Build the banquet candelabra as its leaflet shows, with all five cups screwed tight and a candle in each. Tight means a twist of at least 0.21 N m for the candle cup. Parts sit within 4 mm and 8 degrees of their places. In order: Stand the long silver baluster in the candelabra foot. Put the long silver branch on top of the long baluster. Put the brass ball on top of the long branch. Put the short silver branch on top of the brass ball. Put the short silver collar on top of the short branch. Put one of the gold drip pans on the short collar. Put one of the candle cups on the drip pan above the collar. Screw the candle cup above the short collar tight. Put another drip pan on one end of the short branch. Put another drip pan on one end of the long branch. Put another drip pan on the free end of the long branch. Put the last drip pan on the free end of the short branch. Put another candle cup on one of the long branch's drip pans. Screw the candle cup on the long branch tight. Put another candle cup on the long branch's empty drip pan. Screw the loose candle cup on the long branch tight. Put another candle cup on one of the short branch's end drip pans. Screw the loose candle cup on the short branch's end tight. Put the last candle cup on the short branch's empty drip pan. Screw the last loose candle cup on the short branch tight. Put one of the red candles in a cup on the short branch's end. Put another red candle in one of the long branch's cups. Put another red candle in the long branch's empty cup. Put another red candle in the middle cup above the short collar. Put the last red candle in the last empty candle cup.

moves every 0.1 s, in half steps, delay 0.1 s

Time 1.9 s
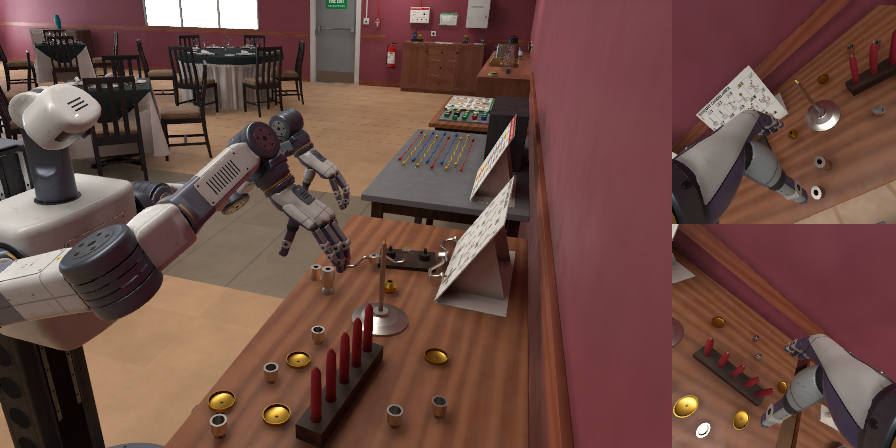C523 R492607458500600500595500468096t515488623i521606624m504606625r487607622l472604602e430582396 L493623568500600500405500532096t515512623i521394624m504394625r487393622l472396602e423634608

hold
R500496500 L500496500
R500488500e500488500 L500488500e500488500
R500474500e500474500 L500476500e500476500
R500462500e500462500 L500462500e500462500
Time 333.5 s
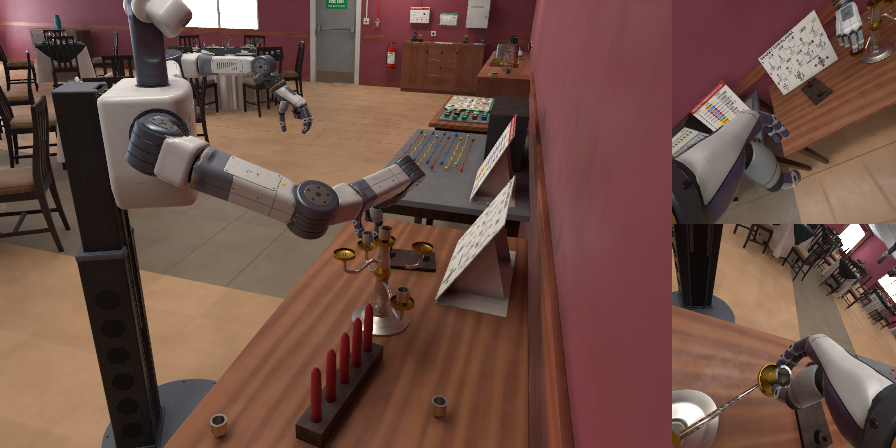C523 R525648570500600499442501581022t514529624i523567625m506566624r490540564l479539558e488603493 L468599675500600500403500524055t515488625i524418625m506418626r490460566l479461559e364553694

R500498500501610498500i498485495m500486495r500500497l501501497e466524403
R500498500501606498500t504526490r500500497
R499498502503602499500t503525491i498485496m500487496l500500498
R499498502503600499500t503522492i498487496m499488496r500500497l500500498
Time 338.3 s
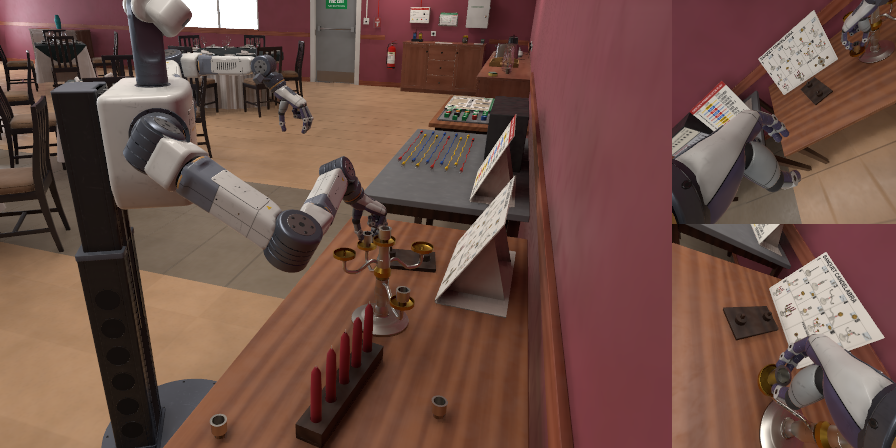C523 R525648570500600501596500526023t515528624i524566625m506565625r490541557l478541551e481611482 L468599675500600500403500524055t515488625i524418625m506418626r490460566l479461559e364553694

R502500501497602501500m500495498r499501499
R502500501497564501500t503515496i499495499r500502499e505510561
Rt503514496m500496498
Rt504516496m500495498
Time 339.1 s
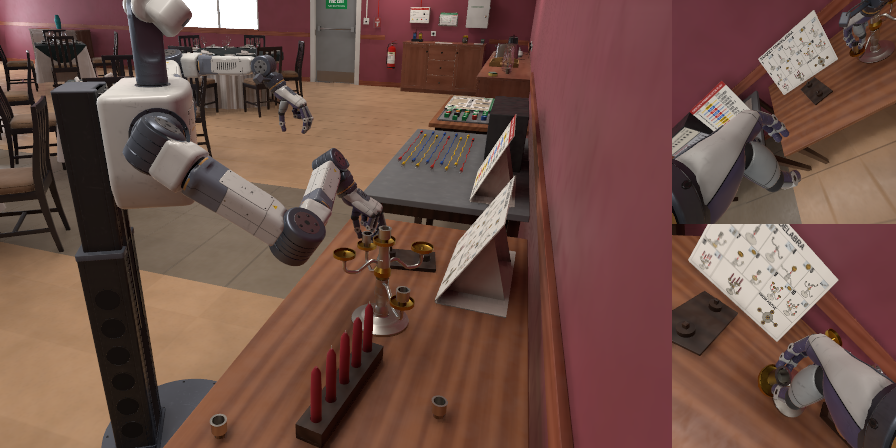C523 R525648570500600500597500475022t515528624i524565625m506565625r490543556l478542551e482615496 L468599675500600500403500524055t515488625i524418625m506418626r490460566l479461559e364553694

R503500499499536502500
R503500499497520501500t504516496i499494499
Rt504517495m500494498
Rt504518495
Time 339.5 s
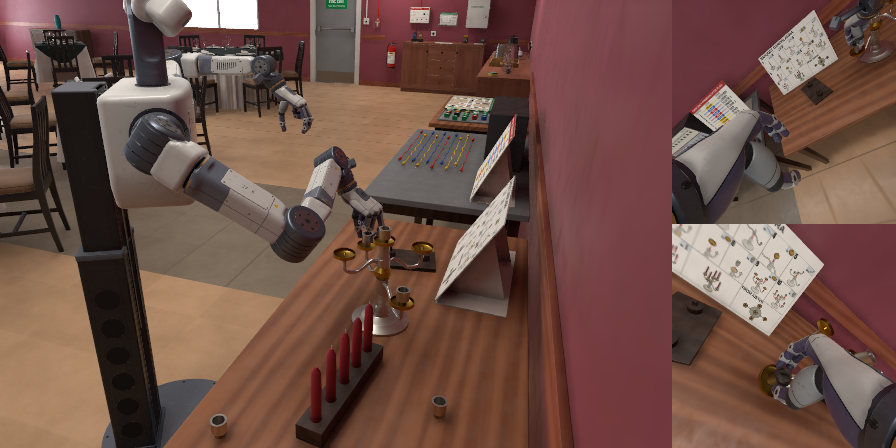C523 R525648570500600500591500459022t515528624i524565625m506565625r490543556l478542551e482616501 L468599675500600500403500524055t515488625i524418625m506418626r490460566l479461559e364553694

Rt504517495
R503500499499496502500t503512497i499496499m500496499
R503500499499476502500t501503500i500499500m500499500
R503502499499450502500t500499500i500501500m500501500
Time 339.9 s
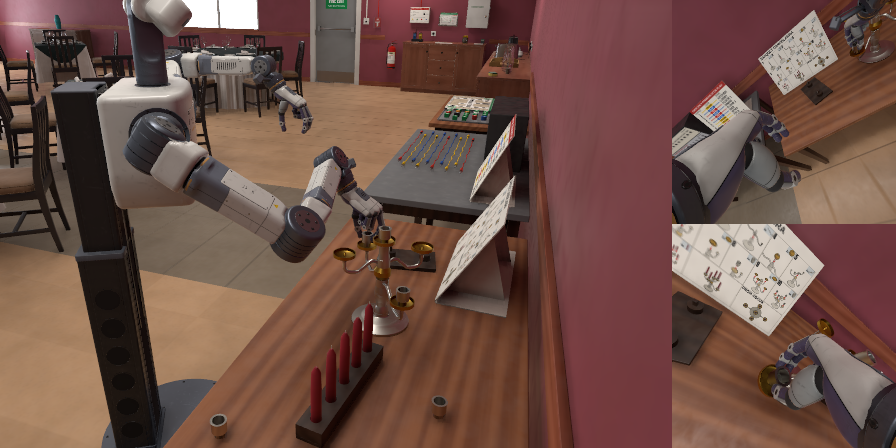C523 R525648570500600500594500465023t515527624i524565625m506565625r490543556l478542551e482616499 L468599675500600500403500524055t515488625i524418625m506418626r490460566l479461559e364553694

R503502499499422502500t500497500i500504500m500504500e503478423
R501502498499400502500t500495500i500506500m500506500
R499502497499390502500m500505500r500499502l501498503
R498502496501388503500r500498506l500498505
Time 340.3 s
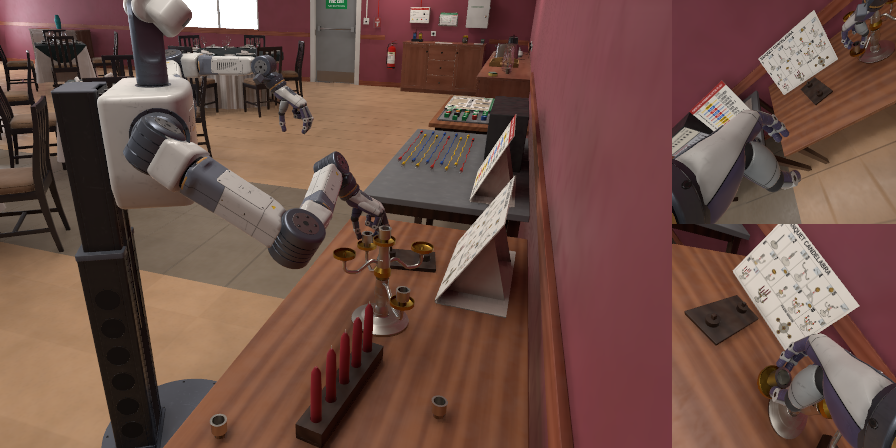C523 R525648570500600499595500530034t515522625i524571625m506571625r490543556l478541552e482611482 L468599675500600500403500524055t515488625i524418625m506418626r490460566l479461559e364553694

R498500499502394501500r500499504l500499504
R501500498502398501500r500497504l500500502e507450454
R500500500502404501500r500498504l500500502
R503498499502408501500
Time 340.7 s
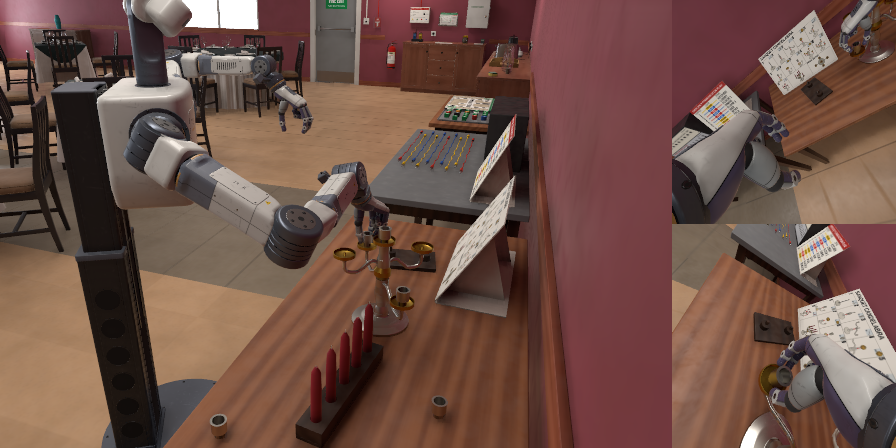C523 R525648570500600499551501586036t515521625i524572625m506572625r490539562l478540556e482602473 L468599675500600500403500524055t515488625i524418625m506418626r490460566l479461559e364553694

R501500498502410501500
R503500499502408501500r500501502l501500502
R500500500501408503500
R499500502501402503500
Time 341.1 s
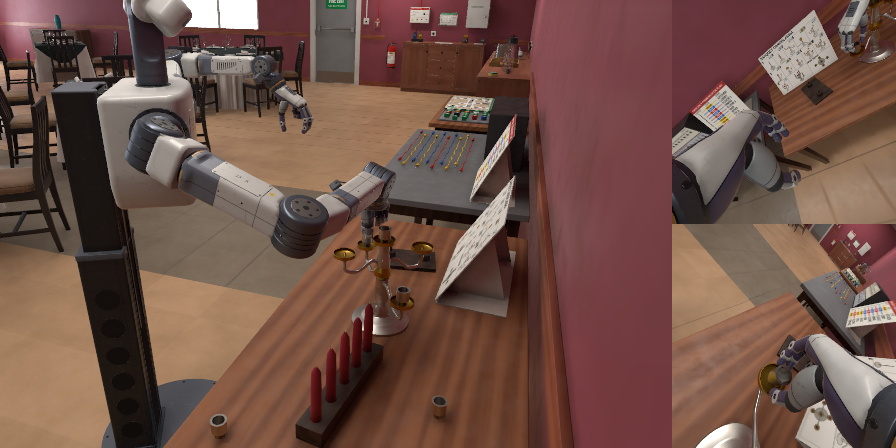C523 R525648570500600499488501599036t515521625i524572625m506572625r490540565l479539558e486600479 L468599675500600500403500524055t515488625i524418625m506418626r490460566l479461559e364553694

R501500503502394501500l500500501
R502500501500388500500
R500498500500390500500t500506499i500495500m500496500e529458613
R499498502499408502500
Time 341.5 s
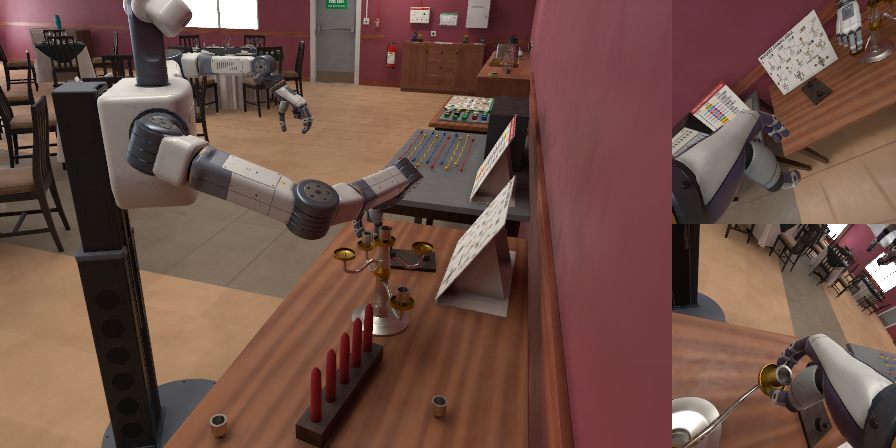C523 R525648570500600501422500562034t515522625i524571625m506571625r490540566l478539559e491596499 L468599675500600500403500524055t515488625i524418625m506418626r490460566l479461559e364553694

R500498500497436501500t500506500i500495500m500496500
R498500499497482501500i500497500m500496500
R499500497498528499500t500503499i499498499m500499499
R502502497498570499500t501517495i498492498m500493498r500500498l501500498
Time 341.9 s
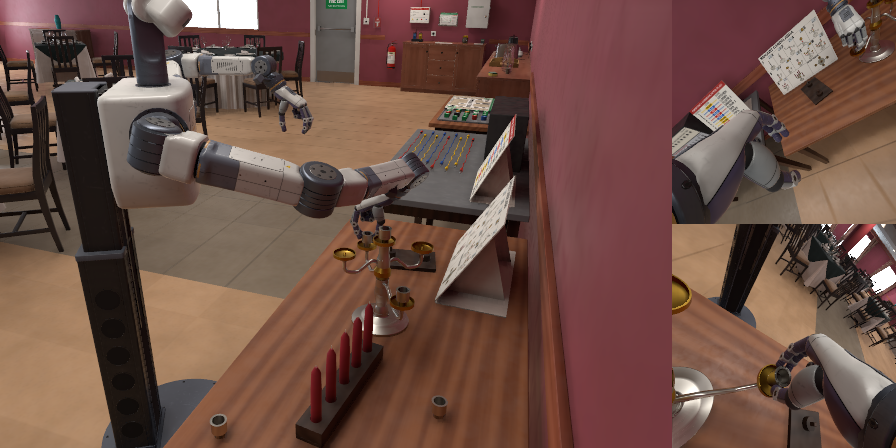C523 R525648570500600500412500548025t515526625i524566625m506566625r490540566l478539559e492594505 L468599675500600500403500524055t515488625i524418625m506418626r490460566l479461559e364553694

R501502498500598500500t503528490i498486496m499489495r500500497e486524395
R501500498500610500500t504528489i498485495m499487495l501500497
R500500500501612498500t504526490r500500497
R500500500501606498500t504523491m500489495r500500497l500500498
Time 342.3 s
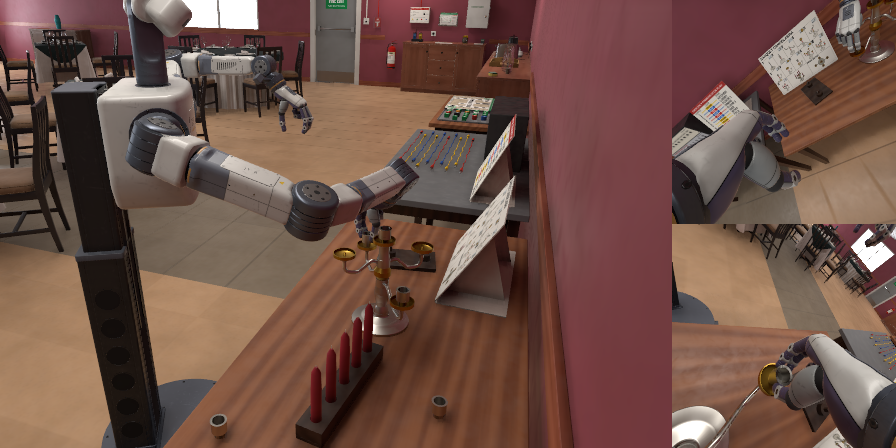C523 R525648570500600499467501594021t515529623i524566625m505565624r490540563l479540556e488598484 L468599675500600500403500524055t515488625i524418625m506418626r490460566l479461559e364553694

R500498500503596499500t503521492i498487496m500490496r500500497l500500498e478494428
R500500500503588499500t502519494i498489497m500492497r500500497l500500498e483496450
R500500500500586500500t502517495i498490497m500493498r500500497l500501498
R500498500500588500500t502515496i498491497m501494498l500501498
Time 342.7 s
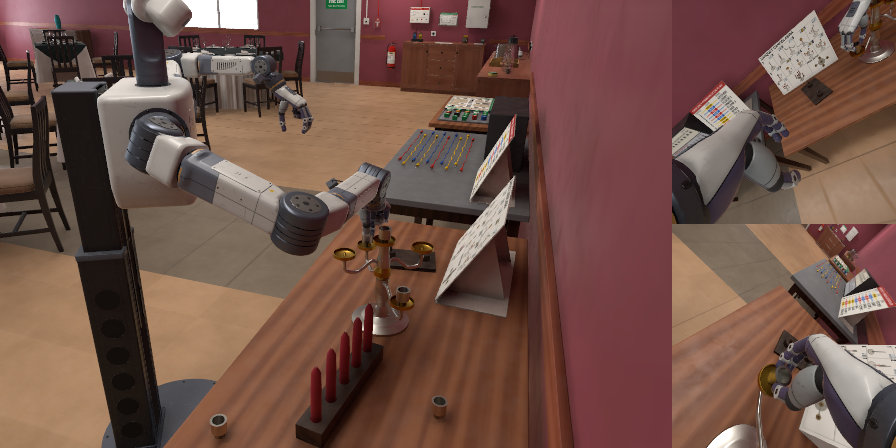C523 R525648570500600499531501595022t515529623i524566625m505565624r490540559l479540554e484598472 L468599675500600500403500524055t515488625i524418625m506418626r490460566l479461559e364553694

R500500500500590500500t502514496m501495498r500501498l500501498
R500500500500594500500t502513496i499492498l500501498
R500500500500600500500t502514496i499491498
R502500501500606500500t502518494i498489497m499492497r499501499l500501499
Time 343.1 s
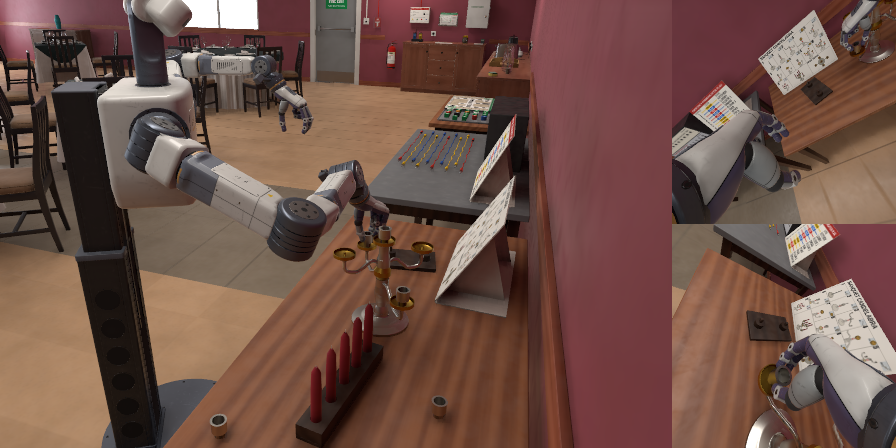C523 R525648570499600500584501555022t515528623i524566625m506565624r491541557l478541551e483603475 L468599675500600500403500524055t515488625i524418625m506418626r490460566l479461559e364553694

R502500501498610499500t502520493i498488496m499491496
R502500501498612499500t502522493i498486496m500489496r499501499
R502500501498602499500m500490497r500502499
R502500501497580501500t503523492
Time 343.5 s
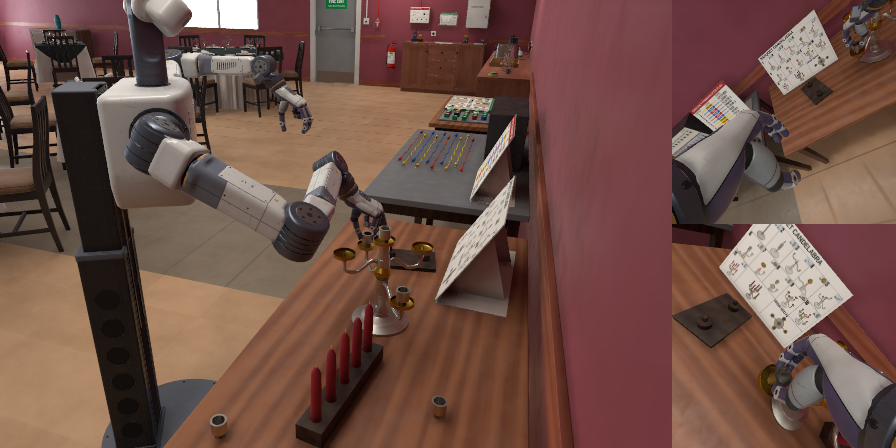C523 R525648570500600501598500481022t514528624i524564625m506564624r490542556l478542551e484610492 L468599675500600500403500524055t515488625i524418625m506418626r490460566l479461559e364553694

R500500500497538501500t502512497i499494498m500495498r500501500
R501500498497490501500t501500500i500501500m500500499r500499500e506490492
R501500498499444502500t501498500i500503500m500502499
R501500498499412502500t500497500i500505500m500504500r500499500
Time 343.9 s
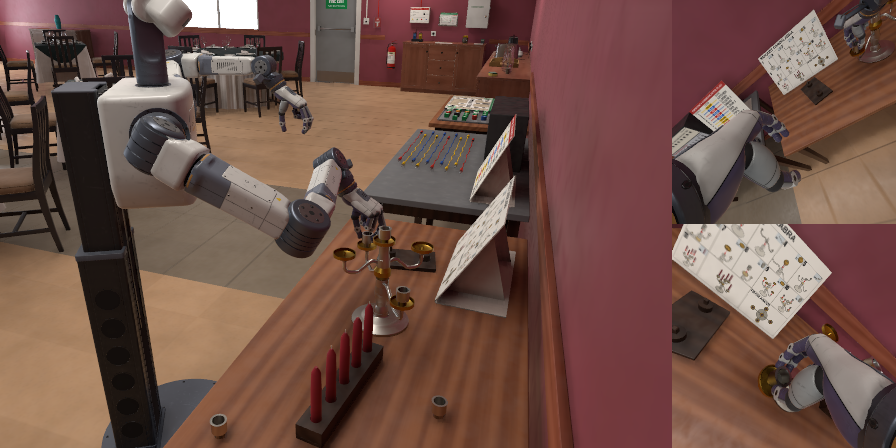C523 R525648570500600500598500481025t515525624i524565625m506565624r490542556l478542551e485610493 L468599675500600500403500524055t515488625i524418625m506418626r490460566l479461559e364553694

R498502499499394502500t500497500m500504500e493470406
R498502499500390500500
R500500500502392501500i500502500m500502500r500499502l500499501
R500500500502398501500t500499500m500502501r500499504l501497503e497462447
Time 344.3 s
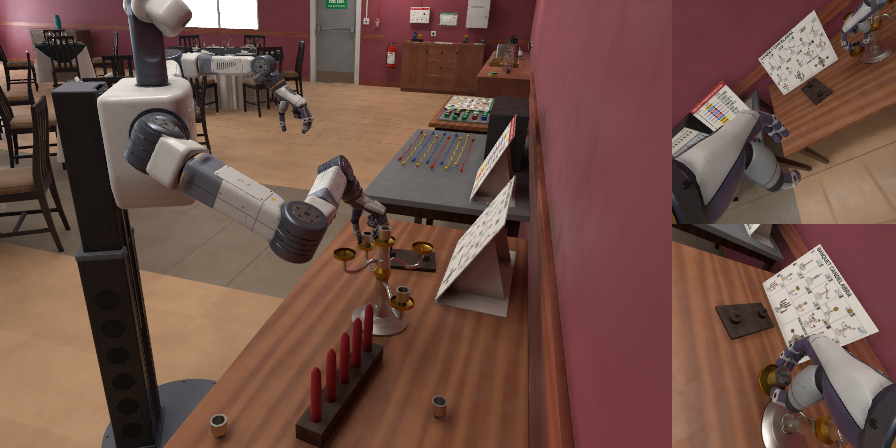C523 R525648570500600499584501554032t515523624i524570625m506569624r490541557l478542551e483603476 L468599675500600500403500524055t515488625i524418625m506418626r490460566l479461559e364553694

R501500498502402501500i499502500m500502501l500499504e504454464
R503500499502406501500m500502501r500499506l500499503
R503498499502412501500l500501504
R502498501502412501500r500500504l501499504
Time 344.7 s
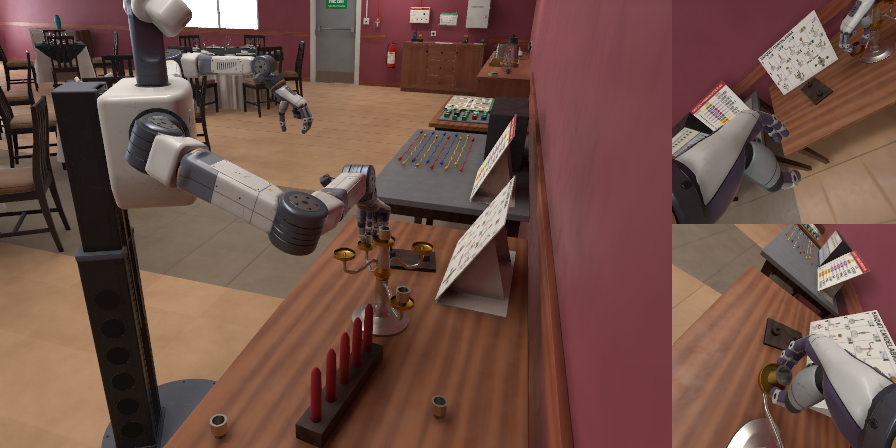C523 R525648570500600498532501595034t515522624i524572625m506571625r490540563l478540556e485596472 L468599675500600500403500524055t515488625i524418625m506418626r490460566l479461559e364553694

R502498501502412501500r500500502l501499504
R502500501502408501500r500500502
R499500502502400501500
R499500502502394501500
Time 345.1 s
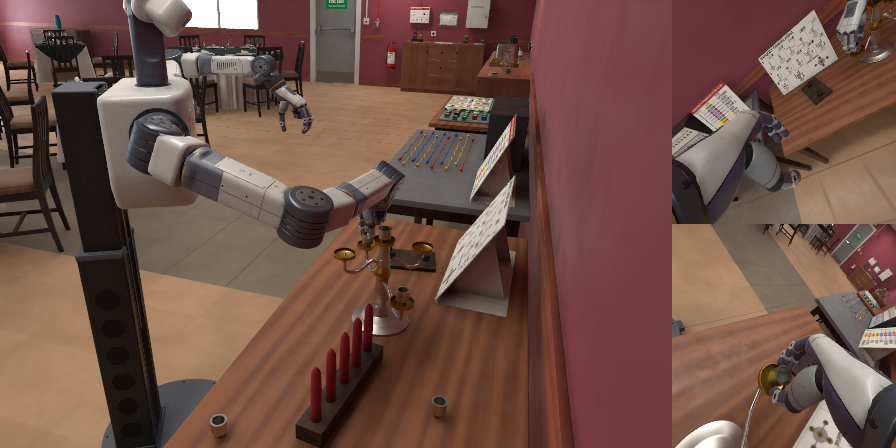C523 R525648570500600499466501594035t515522624i524572625m506572625r490540566l479539559e488597483 L468599675500600500403500524055t515488625i524418625m506418626r490460566l479461559e364553694

R501500503500390500500
R500500500499394502500t500504500i500496500m500495500
R500498500499412502500e513470600
R500500500498442499500i500496500m500495500
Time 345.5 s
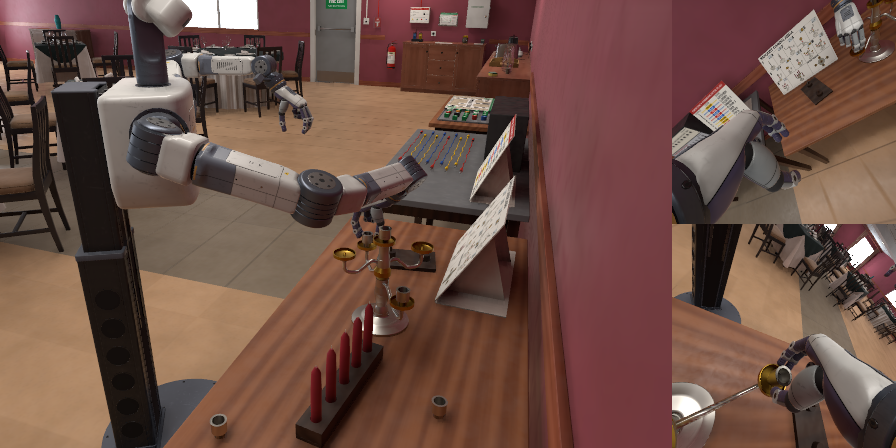C523 R525648570499600501412499548029t515525624i524569625m506568625r490540566l479539559e492593505 L468599675500600500403500524055t515488625i524418625m506418626r490460566l479461559e364553694

R501500498498492499500t500503500i500496500m500497500
R499500497497538501500i500499500m500499500
R501502496498576499500t501515496i499494498m500494497r500501498l500500498
R501502498498598499500t503526491i499489496m500488494r500500497e482520390
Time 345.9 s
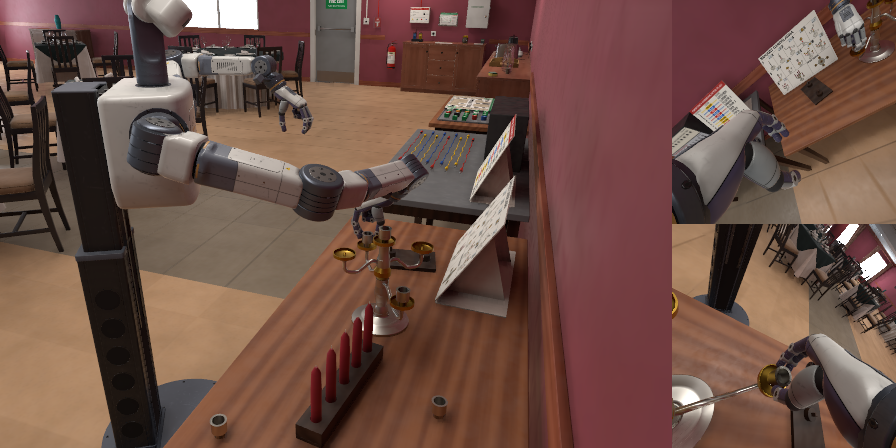C523 R525648570500600500422500563024t514527624i523566625m506566625r490540565l479539559e492595499 L468599675500600500403500524055t515488625i524418625m506418626r490460566l479461559e364553694

R501500498500610500500t504531488i498486495m500485493r500500497l501500497
R500500500500612500500t505528489r500500497
R500498500501604498500t505529489i498485496m499484494r500500497l501501497e475500411
R500498500503596499500t505528489i498486496m499485494r500500497
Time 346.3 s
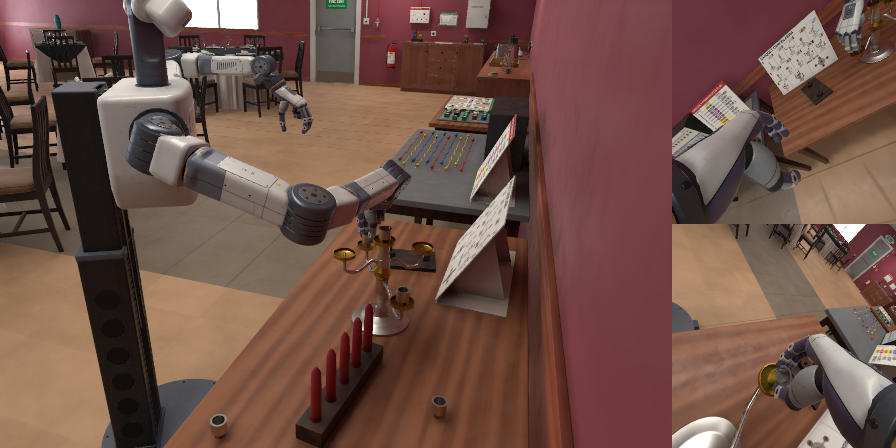C523 R525648570500600499488501599021t514529623i524565624m507565624r490540562l479539556e487597479 L468599675500600500403500524055t515488625i524418625m506418626r490460566l479461559e364553694

R500500500503590499500t504525491i498487497m499486495r500500497l500500498
R500500500501588498500t504522493i498490497m499489496r500501497l500500498
R500500500500584500500t503515495i498493498m500492497l500500498e490510486
R500500500500588500500t502512497i498494498m500494498r500501498l500501498
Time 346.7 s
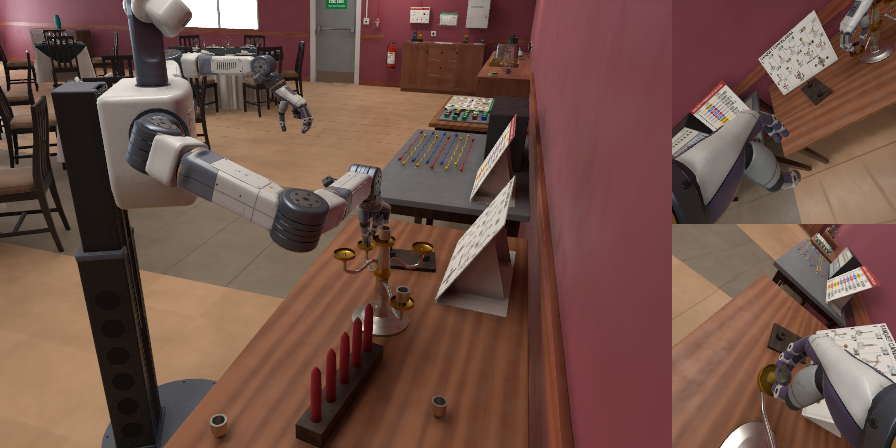C523 R525648570500600500549501587022t515529624i524565625m506565625r490541558l479540553e484596471 L468599675500600500403500524055t515488625i524418625m506418626r490460566l479461559e364553694

R500500500500592500500t502509498i499496499m500495499
R499500502500598500500t501509498i499495499r499501499l500501499
R502500501500606500500t501511497i499494499m500494498r499501499l500501499
R502500501498610499500t502513496i499494498e514530581
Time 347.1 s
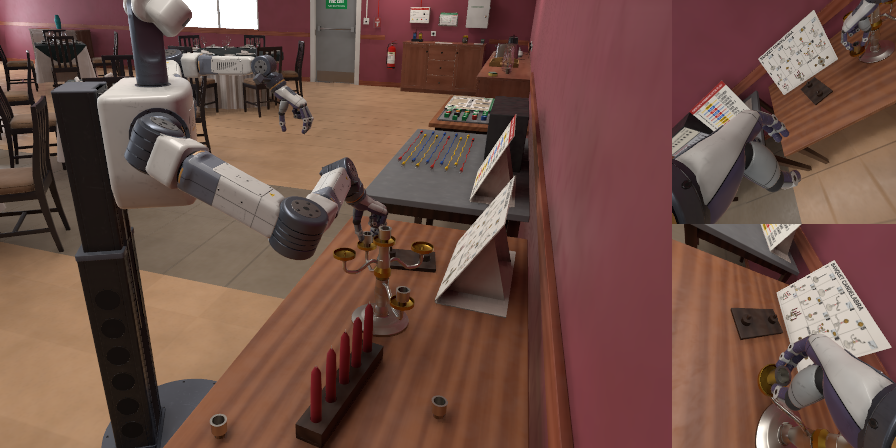C523 R525648570499600501594500535023t515528624i524566625m506565625r490542557l478541551e484603479 L468599675500600500403500524055t515488625i524418625m506418626r490460566l479461559e364553694

R502502501498612499500t502515496i499492498m500492497r500501499
R502500501497598501500
R500500500497576501500t502518495i499492498m500492497
R500500500497548501500t503519495r500501500
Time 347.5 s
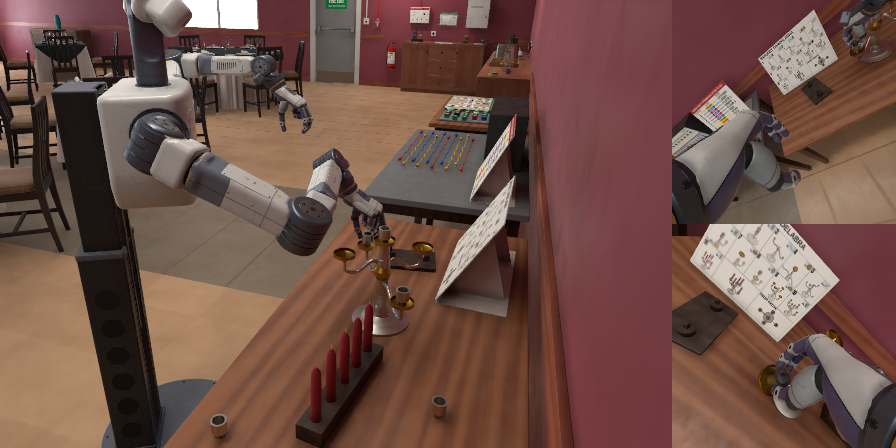C523 R525648570500600501595500468022t514527624i524564625m506564625r490542556l478541551e486609495 L468599675500600500403500524055t515488625i524418625m506418626r490460566l479461559e364553694

Rt503518495
Rt503517495i498494498
Rt503513497i499495499m500494498
Rt503510498i499497499m500496499
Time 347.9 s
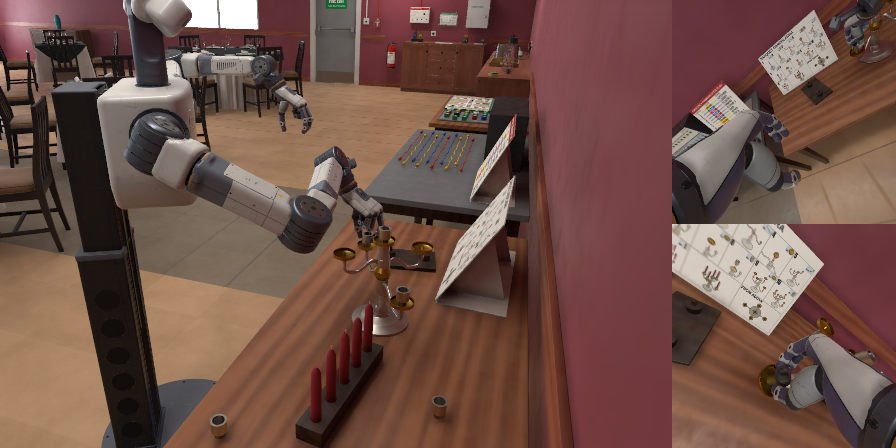C523 R525648570500600500591500460022t515527624i524565625m506564625r490543556l478541551e486609499 L468599675500600500403500524055t515488625i524418625m506418626r490460566l479461559e364553694

R500500500500496500500t502507498i499498499m500497499
R502502501500476500500t500502500i500499500m500499500e504488476
R502502501500452500500t500499500i500501500m500501500
R500502500500422500500t499497500i500503500m500503500
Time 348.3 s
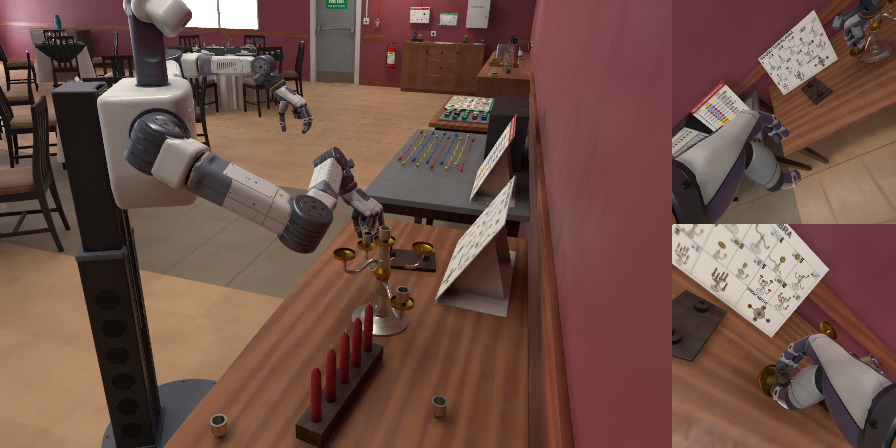C523 R525648570500600500597500476025t515525624i524565625m506565625r490543556l478541551e486607494 L468599675500600500403500524055t515488625i524418625m506418626r490460566l479461559e364553694

R500502500501400503500t500496500i500506500m500507500
R501500498502390501500t500496499m500507499r500500503l501498503e490466407
R501498498502390501500t500498500m500505500r500497506l500498505
R498498499503396499500m500501500r500499504l500499504e493460438
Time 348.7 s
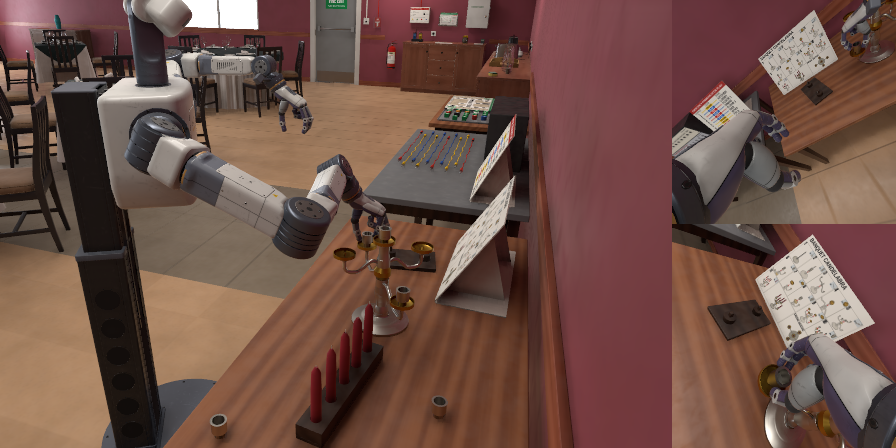C523 R525648570499600499587501548035t515521624i524571625m506572625r490542559l479540554e485601477 L468599675500600500403500524055t515488625i524418625m506418626r490460566l479461559e364553694

R498500499502404501500i500501500r500497504l500500502e500456460
R500500500502410501500r500498503l500500502
R502500501503414499500r500498503
R502500501502418501500r500500502
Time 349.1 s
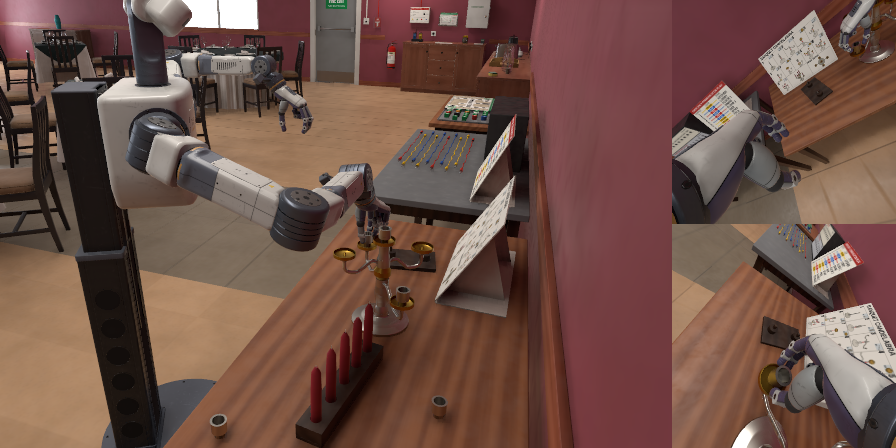C523 R525648570500600499539501592036t515521624i524572625m506572625r490539564l478539557e485594472 L468599675500600500403500524055t515488625i524418625m506418626r490460566l479461559e364553694

R503498499502416501500l501500502
R502498501502414501500r500501501
R500502500502410501500r500501501
R499502502500400500500r500501501l500500501
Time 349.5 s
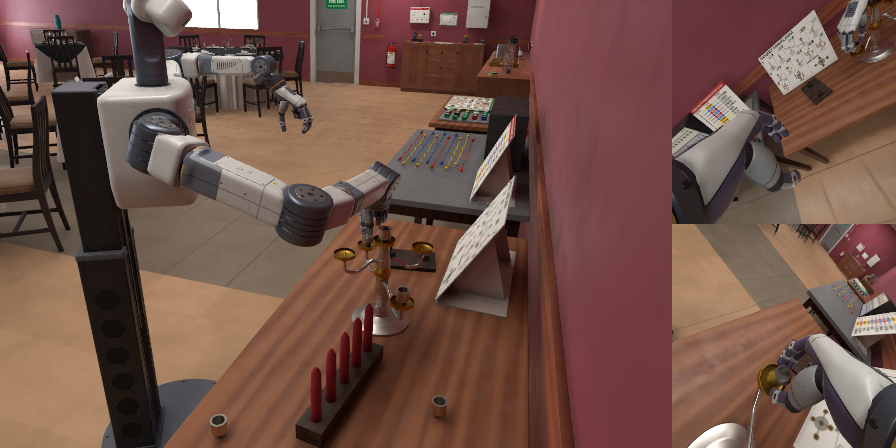C523 R525648570500600500479500598036t515521624i524572625m506572625r490540565l479539559e488595480 L468599675500600500403500524055t515488625i524418625m506418626r490460566l479461559e364553694

R499500502500392500500
R501498503500390500500e525480615
R500500500500398500500t500505500i500496500m500495500
R500500500498418499500
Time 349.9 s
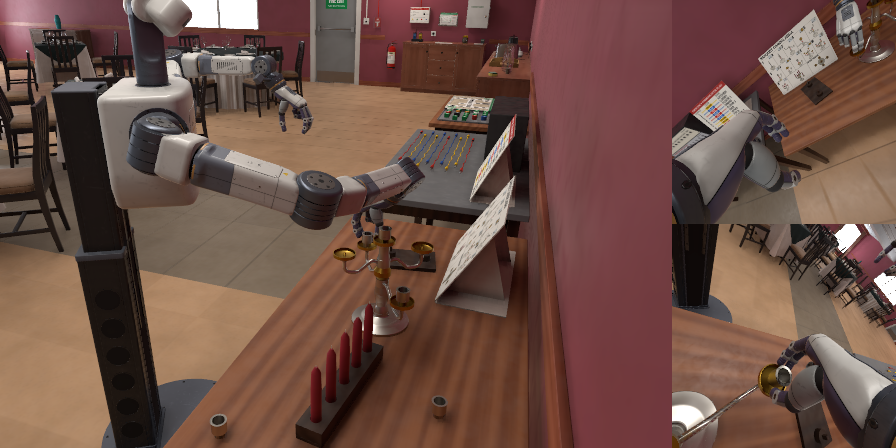C523 R525648570500600501417499556034t515522624i524571625m506571625r490540566l478539559e492593501 L468599675500600500403500524055t515488625i524418625m506418626r490460566l479461559e364553694

R498500499497458501500t500505500i500496500m500495500
R501500498497506501500t500504500i500496500m500497500
R502502497498550499500t501507498i499498499m500498499
R499502497498584499500t502518495i499493498m500493497r500500497l500500498e491512401
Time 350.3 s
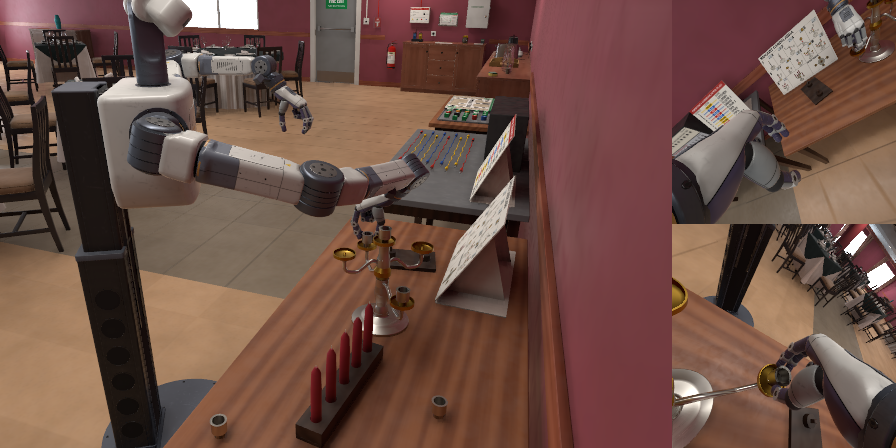C523 R525648570500600500415500553025t514527624i524567625m506566625r490540566l478539559e492593503 L468599675500600500403500524055t515488625i524418625m506418626r490460566l479461559e364553694

R499500497498604499500t504527490i498488496m499488494l501500497
R499500497500612500500t504528489i498486496m499486494r500500497
R498498499502608501500r500500497l501501498
R497498501503598499500t505528489i498484495m500485494r500500497l501500498
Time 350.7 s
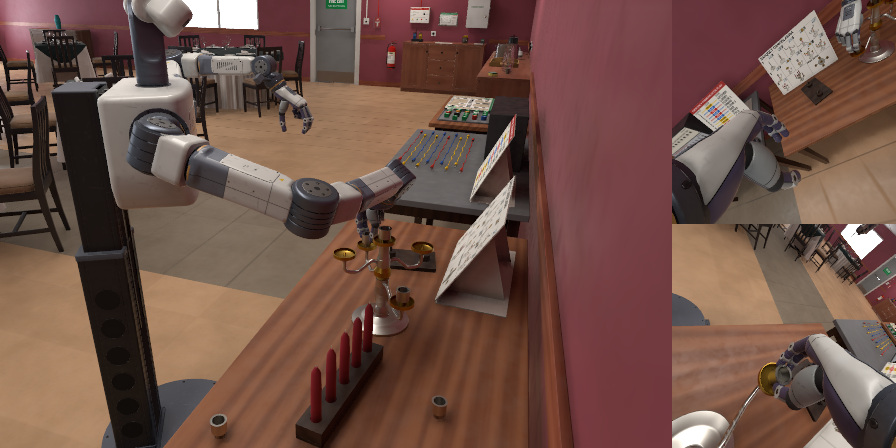C523 R525648570500600499476501597021t514530623i524567625m505565624r490540562l479540556e488595481 L468599675500600500403500524055t515488625i524418625m506418626r490460566l479461559e364553694

R497498501501588498500t505525491i498485496m500487495r500500497l500500498
R497498501501584498500t504523492i498487496m500488496r500500497l500500498
R497498501500584500500t504520494i498490498m500491497l500500498
R497500501500584500500t504517495i499491498m500492498r500501497l500501498
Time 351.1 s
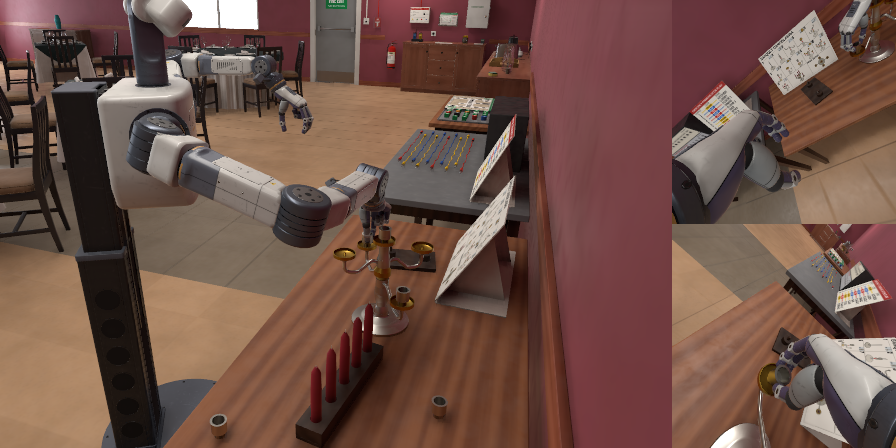C523 R525648569499600499537501593021t514529624i524566625m506565625r491540559l479540553e485593472 L468599675500600500403500524055t515488625i524418625m506418626r490460566l479461559e364553694

R499500502501588498500t504514496i499493498m500493498l500501498
R499500502501592498500t503511497i499494498m500495498
R498500503499598497500t503509498i499495499r499501499l500501499
R499500504498606499500i499494498
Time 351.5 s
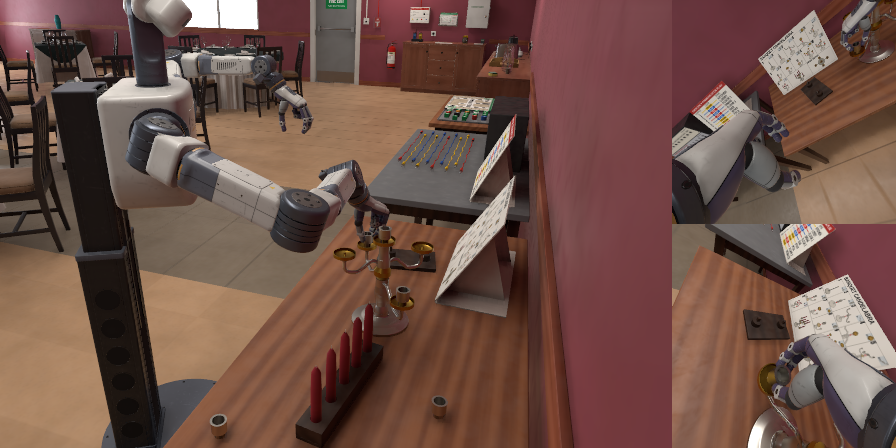C523 R525648569499600500585501552022t514528624i524567625m506565625r490541557l478541551e485598475 L468599675500600500403500524055t515488625i524418625m506418626r490460566l479461559e364553694

R501500503498612499500t503513496i498493498m500494498r499502499
R501500503498612499500t503514496i498493498e512530594
R501498503499596497500t503516495i499493498
R501498503499574497500m500494498
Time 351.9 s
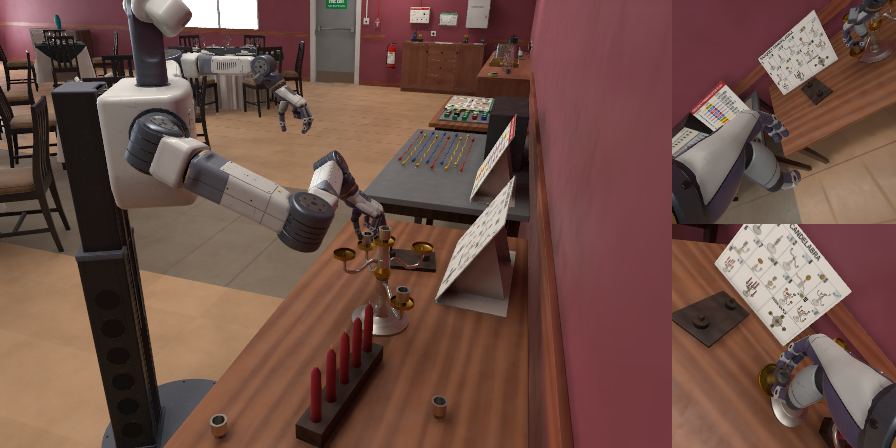C523 R525648570499600500598501478022t514528624i523566625m506564624r490543556l478542551e487604492 L468599675500600500403500524055t515488625i524418625m506418626r490460566l479461559e364553694

R502498501498530499500t502507498i500497499m500497499
R503500502498482499500t501499500i500501500m500501500
R503500502500438500500t501497500i499503500m500503500e500480445
R502500501500408500500t500496500i500505500m500505500
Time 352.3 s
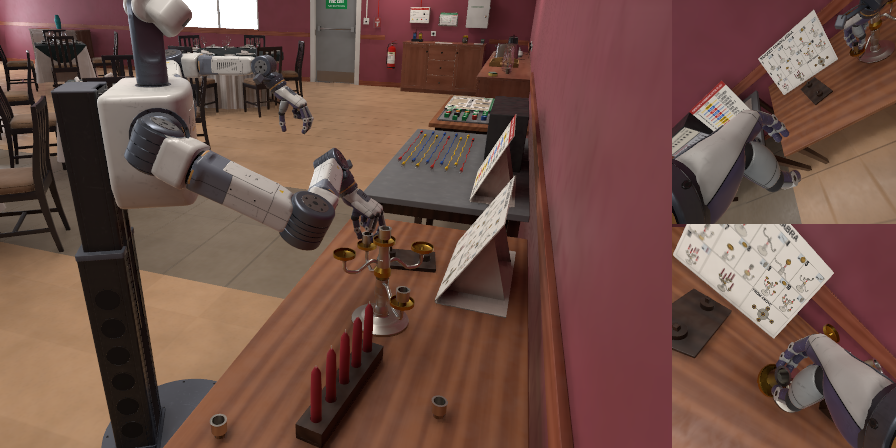C523 R525648570499600500599501484026t514526624i524567625m506566625r490543556l478542551e487604491 L468599675500600500403500524055t515488625i524418625m506418626r490460566l479461559e364553694

R501500498500392500500t500497500i500504500
R498500499500388500500i500501500e488464413
R500498500503394499500t500499500m500502500r500499502l500499501
R500496500503404499500t501499500i500500501m501502500r500500504l500499503e497454450
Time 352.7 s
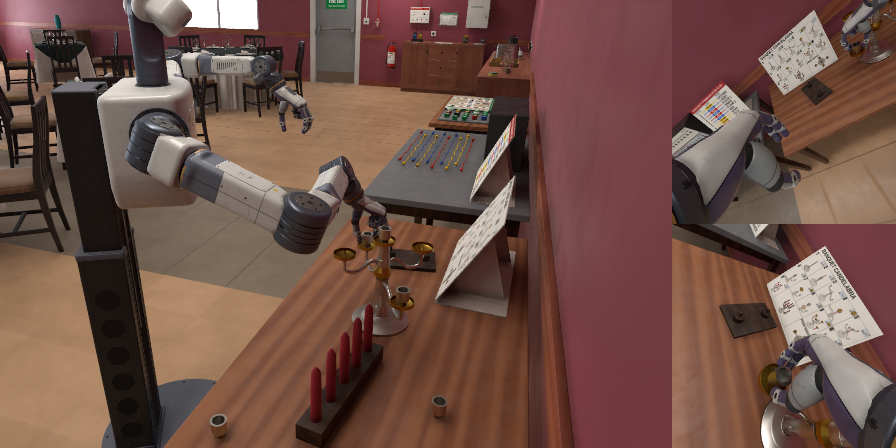C523 R525648570499600499582501557032t514523624i524570625m506569625r490543556l478541551e485597475 L468599675500600500403500524055t515488625i524418625m506418626r490460566l479461559e364553694

R500500500502410501500i500501501m501502501r500499504l500499503
R503498499502416501500r500498506l501498506
R503498499503418499500i500501500
R503498499503420499500m500501500r500501503l500500503
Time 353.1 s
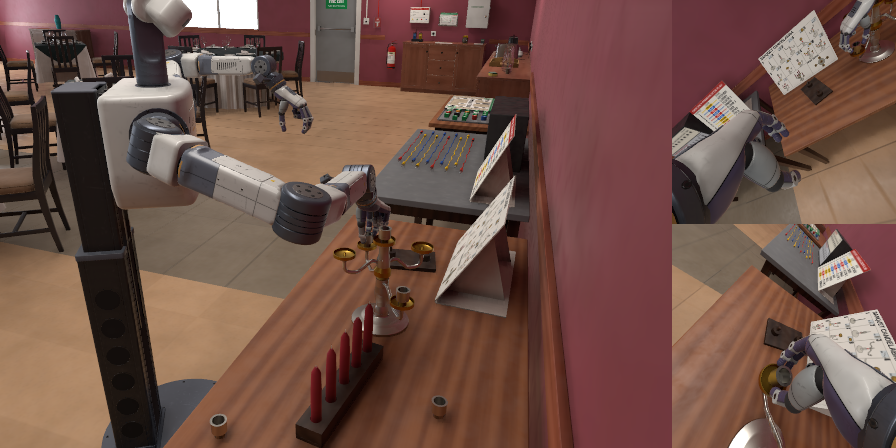C523 R525648570500600499533501594034t515522624i524571626m507571626r490540563l479539557e486591472 L468599675500600500403500524055t515488625i524418625m506418626r490460566l479461559e364553694

R502500501502418501500r500500502l500500502
R499502502502414501500r500500502
R500500500500406500500
R500500500500396500500
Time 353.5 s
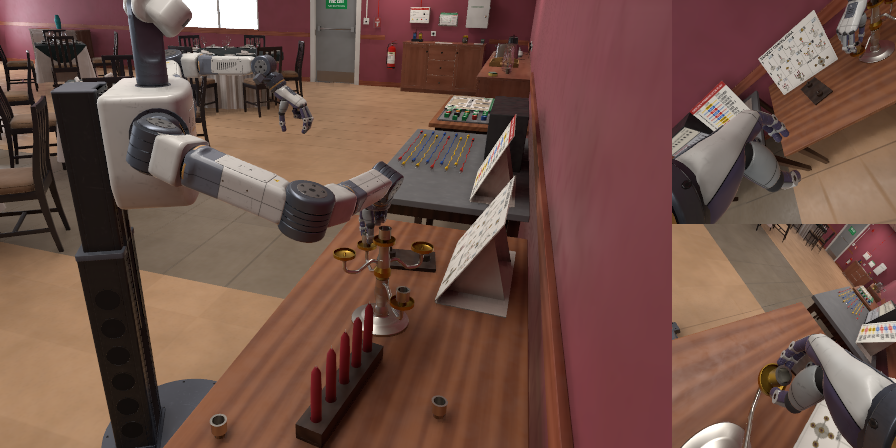C523 R525648570500600499472501596035t515522624i524572625m506572625r490541565l478539559e489594481 L468599675500600500403500524055t515488625i524418625m506418626r490460566l479461559e364553694

R501500503500390500500e525490608
R501500503500390500500t500502501i500496500m500496500
R500498500500406500500t500504501i500495500m500495500
R498498499497430501500t500504500i500495500m500495500
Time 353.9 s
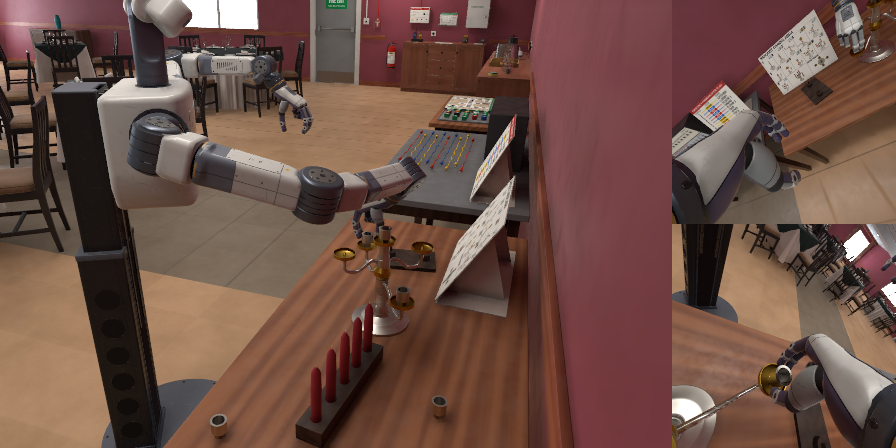C523 R525648570500600501414499551030t515524625i524569626m506569625r490541565l478539559e493592503 L468599675500600500403500524055t515488625i524418625m506418626r490460566l479461559e364553694

R501500498497476501500i500498500m500498500
R501500498498524499500t500508498i500496499m500496499
R502502497498568499500t501518495i499492498m499492497r500500497l501501498e495508420
R501500498498594499500t502522493i499490497m499490496
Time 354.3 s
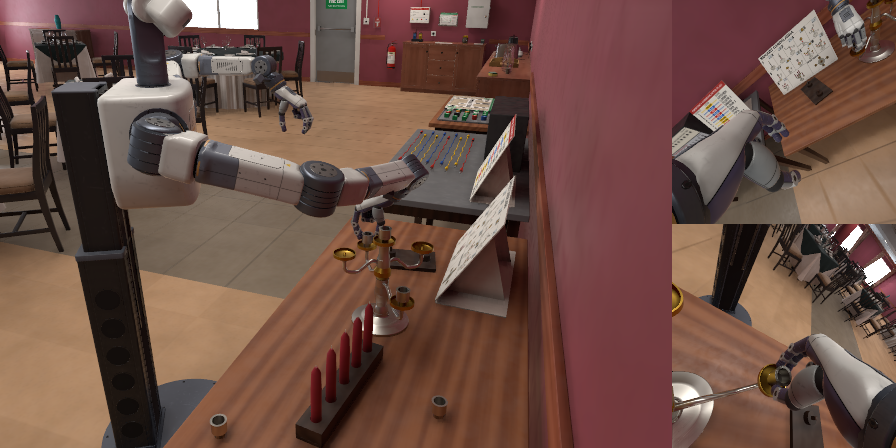C523 R525648570500600500419500559023t514528624i524566625m506566625r490541565l478539559e492592500 L468599675500600500403500524055t515488625i524418625m506418626r490460566l479461559e364553694

R499500497498608499500t503522493i498489497m499490496r500500497l501501497
R498500499501612498500t504522493i498487496m500490496r500500497e476504388
R500498500501604498500t504524492i498486496m500488496l500500498
R500498500503594499500t504522493i498487496m500489496r500500497l500500498
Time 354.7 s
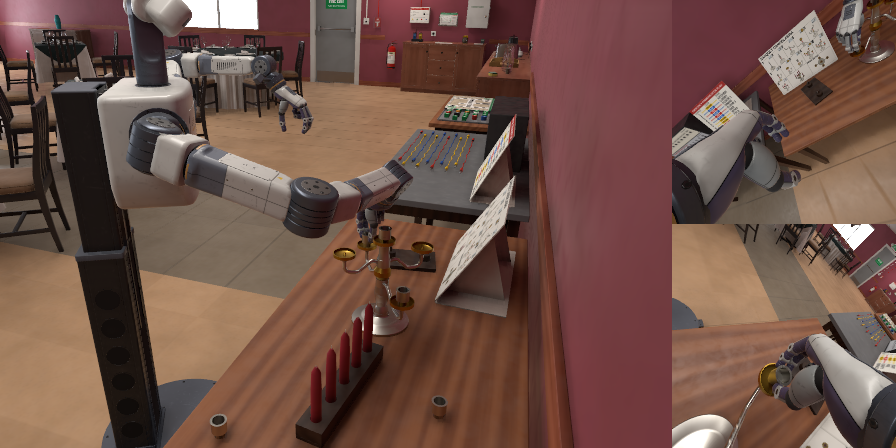C523 R525648570500600499482501598021t514529624i524565625m506565625r490541561l479540556e488593479 L468599675500600500403500524055t515488625i524418625m506418626r490460566l479461559e364553694

R500500500503586499500t504519494i498489497m500491497l500500498
R500500500501584498500t504517495i498491497m500493497r500501497l500501498
R500500500500582500500t503514496i498493498m500495498l500501498
R500500500500580500500t502511497i498494498r500501498l500501498
